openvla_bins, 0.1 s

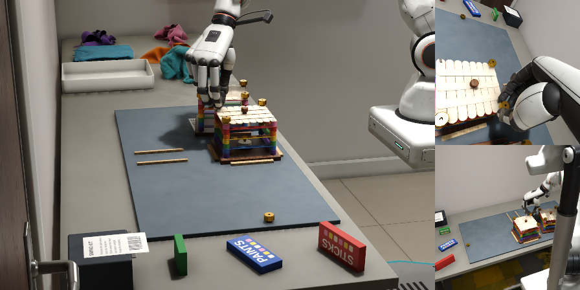R 1 -120 1915, 2 93 36, -48 32 -82, 11, tips 22 50 177, 33 83 177, 9 82 177, -14 61 80, -31 59 73. Base. Camera 711, 0 -93 -36

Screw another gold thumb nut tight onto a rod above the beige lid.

128 128 128 128 156 139 1 128 128 128 128 128 128 128 128 128 128 128 128 128 128 128 128 128 128
